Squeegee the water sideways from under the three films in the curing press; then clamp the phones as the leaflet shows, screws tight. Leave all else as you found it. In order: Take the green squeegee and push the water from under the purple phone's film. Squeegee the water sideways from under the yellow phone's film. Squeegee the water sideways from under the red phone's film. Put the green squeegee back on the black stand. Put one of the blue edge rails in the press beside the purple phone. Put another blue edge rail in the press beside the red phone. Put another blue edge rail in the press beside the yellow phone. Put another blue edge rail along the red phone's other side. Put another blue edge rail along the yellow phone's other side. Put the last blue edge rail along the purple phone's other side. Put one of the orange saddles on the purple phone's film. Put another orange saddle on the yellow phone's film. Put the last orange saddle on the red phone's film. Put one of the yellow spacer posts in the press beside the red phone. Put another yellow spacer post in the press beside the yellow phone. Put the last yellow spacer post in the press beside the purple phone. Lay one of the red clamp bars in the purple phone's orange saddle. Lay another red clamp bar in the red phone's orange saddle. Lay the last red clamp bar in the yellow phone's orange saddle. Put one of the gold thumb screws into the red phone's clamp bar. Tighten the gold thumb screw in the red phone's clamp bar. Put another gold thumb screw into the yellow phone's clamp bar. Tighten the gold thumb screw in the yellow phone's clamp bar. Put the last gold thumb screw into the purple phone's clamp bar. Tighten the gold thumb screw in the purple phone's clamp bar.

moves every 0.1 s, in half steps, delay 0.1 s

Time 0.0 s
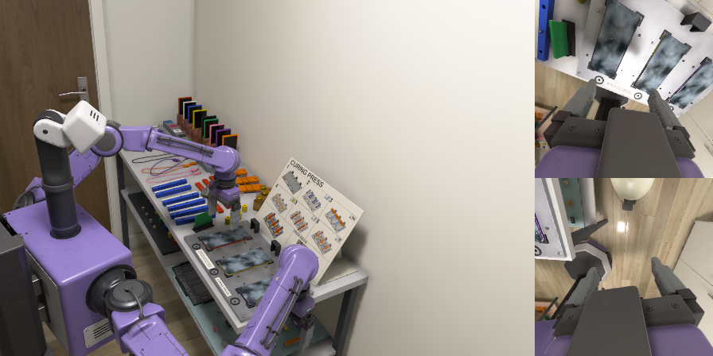C528 R530701436500600500572500431094e487674369 L482694540500600500572500431094e400624531

hold
R500496500 L500498500
R500490500e500490500 L500490500e500490500
R500478500e500478500 L500478500e500478500
R500466500e500466500 L500466500e500464500
R498454501e500454500 L498454501e500454500
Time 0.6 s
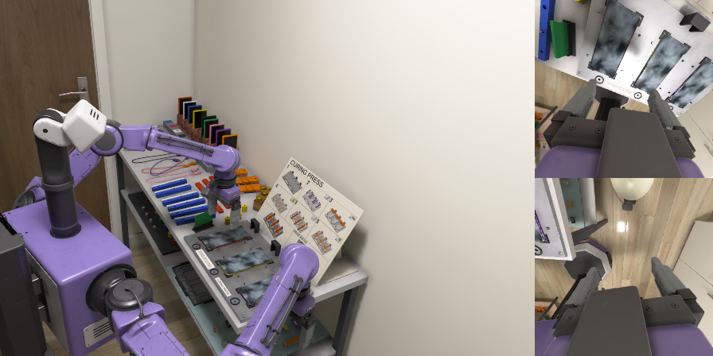C528 R530699436500600500572500431094e488671369 L482692540500600500572500431094e400622531

R498442501e500446500 L498444501e500446500
R498432501e503440501 L498432501e497442499
R500434500e503442501 L500434500e499442498
R500436500e503442501 L500434500e499442498
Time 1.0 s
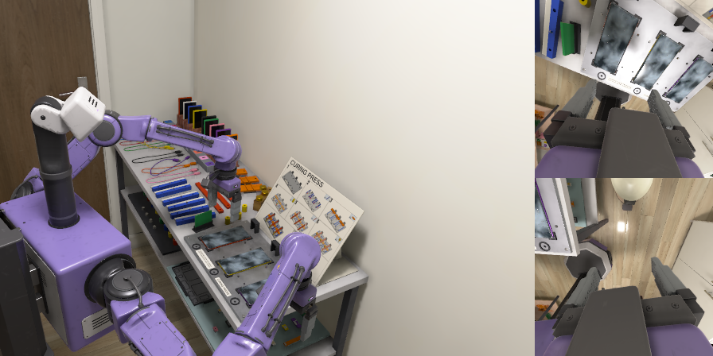C528 R530690436500600500572500431094e488663369 L482683540500600500572500431094e400613530

R500440500e501444502 L500440500e500442500
R500440500e500442500 L500440500e500442500
R500444500e500442500 L500444500e500442500
R500442500e500442500 L500444500e500442500
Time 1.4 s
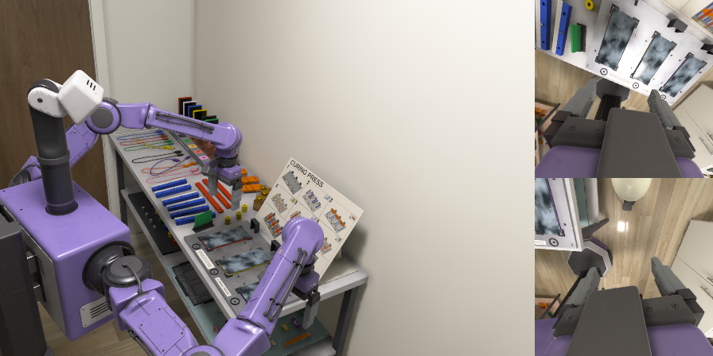C528 R530681436500600500572500431094e488654369 L482673540500600500572500431094e400604530

R500440500e500442500 L500442500e500442500
R500442500e500442500 L500442500e500442500
R500440500e500442500 L500440500e500442500
R498440501e500442500 L498440501e500442500
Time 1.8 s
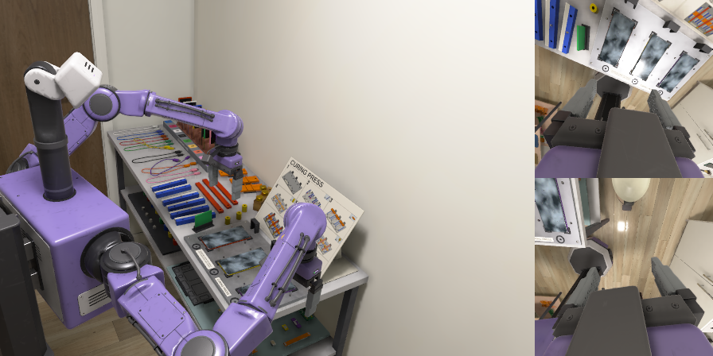C528 R530673436500600500572500431094e488647369 L482665540500600500572500431094e400597530

R498442501e500442500 L498442501e500442500
R498442501e500442500 L498442501e500442500
R500444500e500442500 L500444500e500442500
R500444500e499442498 L500444500e500442500
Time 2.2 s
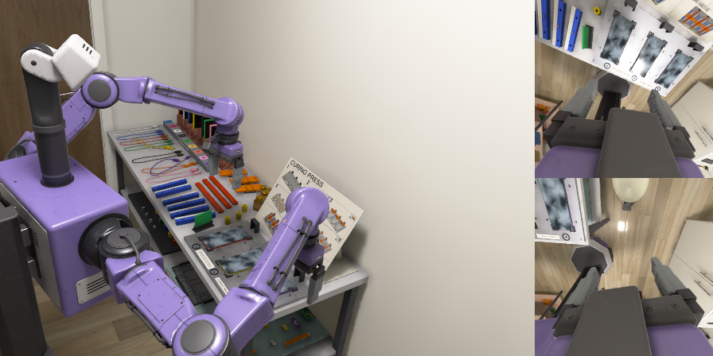C528 R530662436500600500572500431094e488635369 L482655540500600500572500431094e400586530

R500444500e499442498 L500444500e500442500
R500442500e499442498 L500444500e500442500
R500440500e500442500 L500442500e500442500
R500442500e500442500 L500442500e500442500
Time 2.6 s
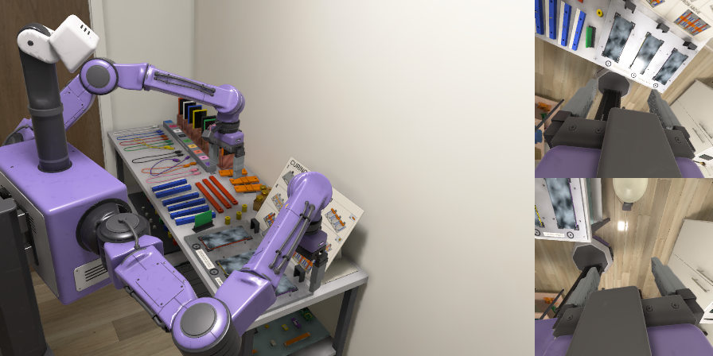C528 R530653436500600500572500431094e488626369 L482646540500600500572500431094e400577530

R500442500e500442500 L498440501e500442500
R500444500e499442498 L498444501e500442500
R500452500e496444497 L498452501e501444502
R498462501e496452497 L500464500e501452502
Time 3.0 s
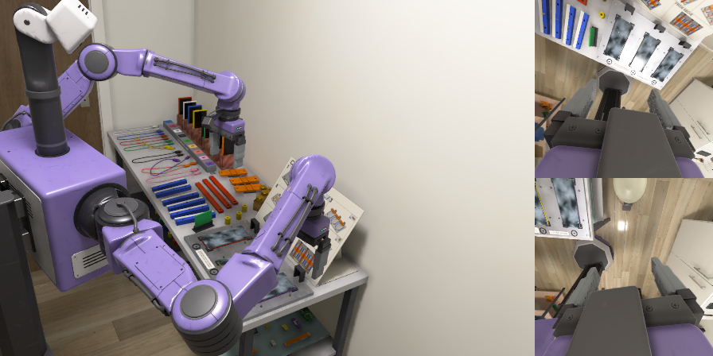C528 R530644436500600500572500431094e488617369 L482637540500600500572500431094e400568530

R498476501e496468497 L500478500
L500488500
R500496500
hold
